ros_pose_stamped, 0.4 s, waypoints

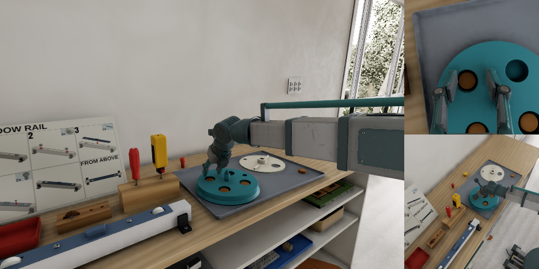R 796 46 64, 55 -11 -82, -20 -98 0, 46. Base. Camera 191 469 397, 82 -52 -25, -54 -84 -1
pose: {position: {x: 0.7955, y: 0.0463, z: 0.0645}, orientation: {x: 0.950, y: -0.097, z: 0.295, w: 0.030}}
gripper: {position: 0.0456}
base: {forward: 0.0000, left: 0.0000, turn_left: 0.000}

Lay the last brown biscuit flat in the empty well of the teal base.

pose: {position: {x: 0.7494, y: -0.0955, z: 0.0890}, orientation: {x: 0.939, y: -0.191, z: 0.279, w: 0.057}}
base: {forward: 0.0002, left: 0.0000, turn_left: 0.000}
